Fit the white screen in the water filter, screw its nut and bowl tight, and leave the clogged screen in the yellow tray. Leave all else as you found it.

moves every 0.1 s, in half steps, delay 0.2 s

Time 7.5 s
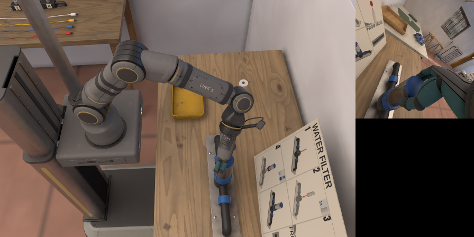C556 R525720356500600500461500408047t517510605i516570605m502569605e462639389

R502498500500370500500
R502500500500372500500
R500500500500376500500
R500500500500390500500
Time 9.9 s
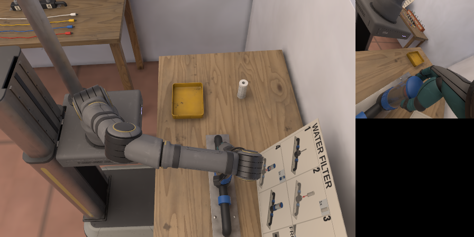C556 R525719356502600501464500593047t514509604i518569605m504569605e460667347

Rt499499500i500501500m500501500
R500502500496496503500t499498500i500502500m500502500
Rt499498500i500502500m500503500
Rt499495500i500505500m500505500
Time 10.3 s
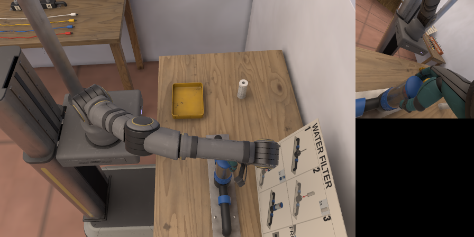C556 R525719356501600501431500572050t515507605i519570606m504570606e468670353

Rt499495500m500505500
Rt499497500i499503500
hold
R500498500500504500500m499500500
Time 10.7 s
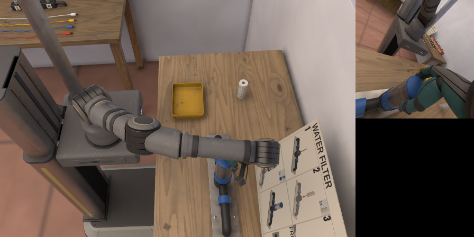C556 R525719356500600500430500572059t514503605i519575606m504574606e469671353

R500498500500542500500t499501500e472498473
R500500500500586498500
R498500500500622498500
R498498500500638500500
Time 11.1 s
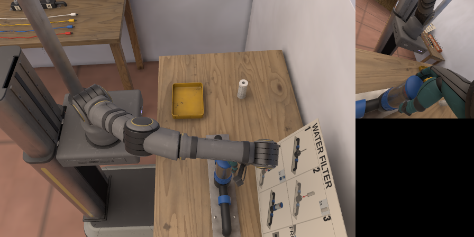C556 R525719356500600500439500579061t513503605i518576606m503576606e468671352

R498498502502642500500
R500498502502644500500
R500498502504642497500
R500498500502642498500
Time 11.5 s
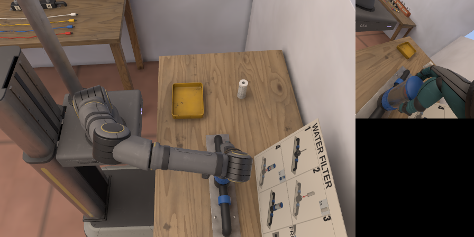C556 R525719356500600499512501599060t513503605i518576606m503575606e451663343

R500500500502642498500
R502502498502642500500
R502504500502636500500
R502504498500628500500
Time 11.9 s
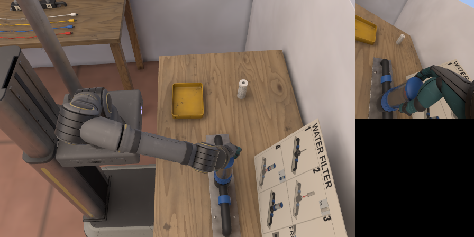C556 R525719356500600499575501566060t513503605i518576606m503575606e434647349

R502502498498614498500
R501496496497596496500
R502492498497580496500
R502490500499572496500
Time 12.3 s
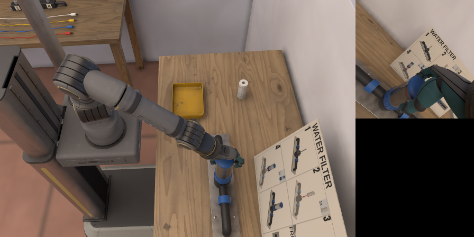C556 R525721356498600500599502489060t513503605i518576606m503575606e435632371

R502492500500574498500
R502494498500582498500
R503496495498590498500
R505496495496600499500
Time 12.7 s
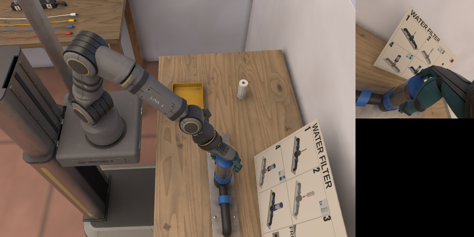C556 R525720356499600501585501448060t513503605i518576606m503575606e439629386

R505496495496616501500
R503496495498630500500
R502498498498640500500
R500500498498642500500e595554497
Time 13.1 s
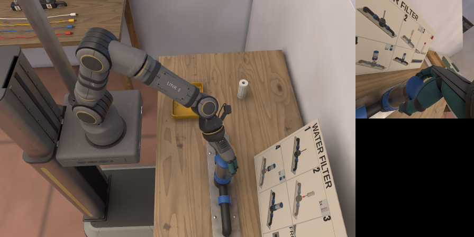C556 R525719356500600501540501409060t513503605i518576606m503575606e445630390

R498500500498642502500
R498500500498642502500
R498500500500642502500
R498502502500640502500
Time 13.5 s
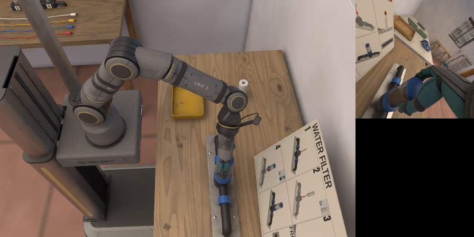C556 R525719355501600501470501405060t513503605i518576606m503575606e460638390

R498502500500640502500
R498500500500618502500t500504500i500496500m500495500
R500500498500574502500
Rt500504500i500496500m500495500
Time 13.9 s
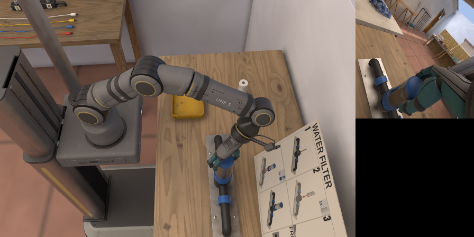C556 R525719355500600500405500468060t513503605i518576606m503575606e474651386

Rt500504500i500496500m500495500
Rt500504500i500496500m500495500
R500500500t500504500i500496500m500500499
Rt500503500i500499500m500498499
Rt500511499i500494499m500495499
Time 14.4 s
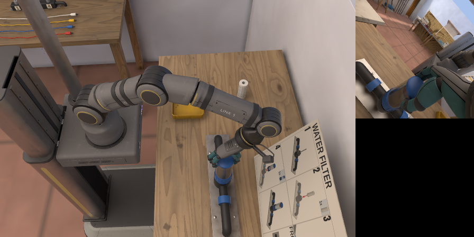C556 R525719355500600500401500490050t513508605i518570606m503570605e477657383

R500498500500480500500t501518498i500489499m500492499
R500498500500438500500t501520497i500487499e477462517
R502498500500396500500t501522496i500486498m501490498
R502498500500368500500
R502498500500360500500
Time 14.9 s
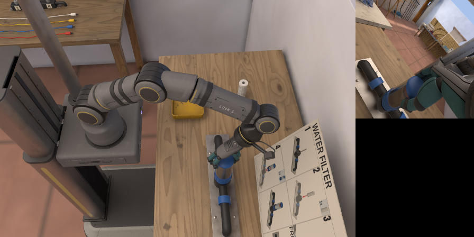C556 R525719355500600500404500471047t513509605i518568605m503569605e476655384

R502498500500358500500i499487498
R502498500500360500500
R502498502500360500500
R500498502500360500500
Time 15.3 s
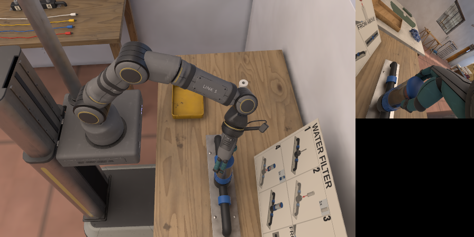C556 R525719355500600500455500411047t513509604i518568605m503568605e465642390

R500498502500358500500
R500498502500366500500
R500498502500382500500
R500498502502398500500
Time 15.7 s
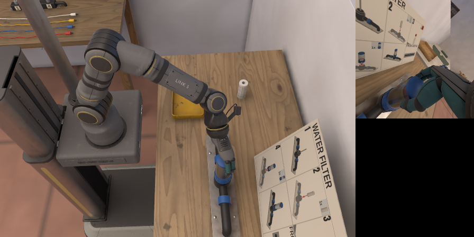C556 R525719356500600500536500407047t514509604i518568605m503568605e450632391

R500500502502410500500
R500500500502418500500
R500500498500426498500
R500500498500430500500e479506437
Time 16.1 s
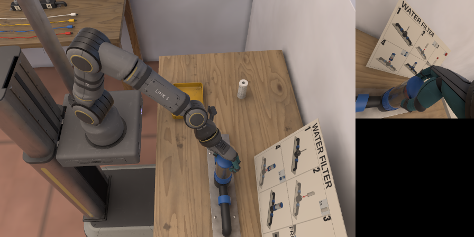C556 R525719356499600500583501445047t514510604i518568605m503569605e440629389

R500502500502426500500
R500500500504408501500
R500498500506392499500t499521497
R502498500506376499500
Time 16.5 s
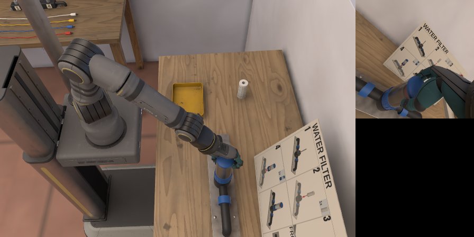C556 R525719356499600498599501485047t514510604i518569605m503569605e437629380

R502498500506366499500
R502498498504360501500
R500498498504360501500
R500498498502360502500
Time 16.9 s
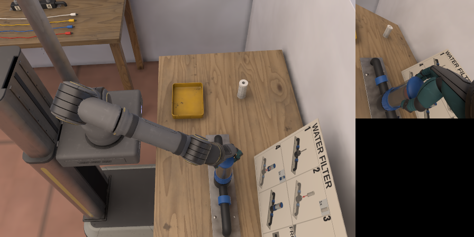C556 R525719356500600499584501554047t513509605i518568605m503568605e434639357

R500498498502360502500
R500498498502358502500
R502498498503360504500
R502500498501360504500
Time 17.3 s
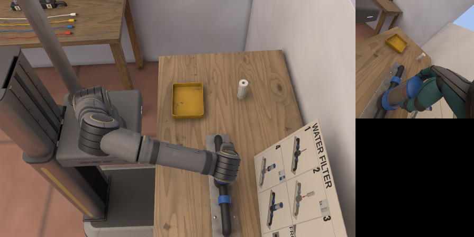C556 R525719356501600499517501599047t514509605i518568605m503568605e445655345

R502498498501368504500t499517498i500490499m500494499
R500498500501406504500t499505500i500496500m500498500
Rt500499500i499500500m500499500
R500500500t499498500i500501500m500501500
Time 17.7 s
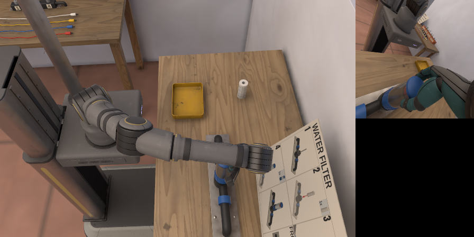C556 R525719356501600500441501580047t514509605i518569605m503569605e464667351

Rt499498500i500501500m500502500
Rt499498500i500502500m500502500
R500500500500510500500t499495500i500505500m500505500
R500500500500548500500i500506500m500505500
